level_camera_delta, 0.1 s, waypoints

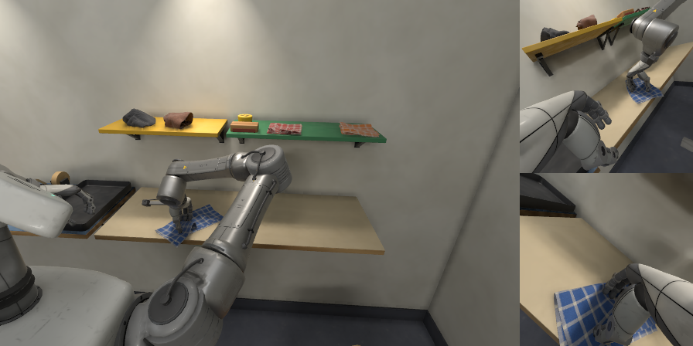R -290 605 831, 0 100 2, -7 -2 100, 56, tips 13 16 134, 25 88 135, 7 89 135, -12 89 132. L -571 500 721, 27 96 5, -48 18 -86, 41, tips 14 -22 134, 25 -80 135, 7 -80 135, -11 -80 131. Base. Camera 622, 1 42 91, 100 -2 0

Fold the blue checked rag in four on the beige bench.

R505504495501482500502t500498501i500500500m500499500r500500500 L500500500500500500501t500500500i500500500 B500500500
